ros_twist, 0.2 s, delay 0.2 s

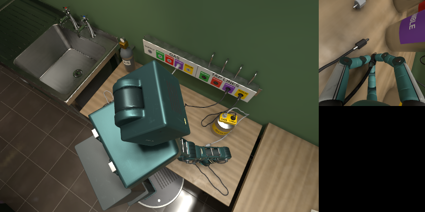R 296 -50 42, -14 68 -72, 78 53 35, 13, tips 0 -12 149, 15 9 151, -12 7 150. Base. Camera 5 -144 1293, 20 35 -91, 84 -54 -2

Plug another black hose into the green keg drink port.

twist: {linear: {x: 0.000, y: 0.000, z: 0.000}, angular: {x: 0.00, y: 0.00, z: 0.00}}
gripper: {position: 0.022}
thumb: {thumb_x: 0.000, thumb_y: 0.000, thumb_z: 0.000}
index: {index_x: 0.000, index_y: 0.000, index_z: 0.000}
middle: {middle_x: 0.000, middle_y: 0.000, middle_z: 0.000}
cmd_vel: {linear: {x: 0.000, y: 0.000}, angular: {z: 0.00}}
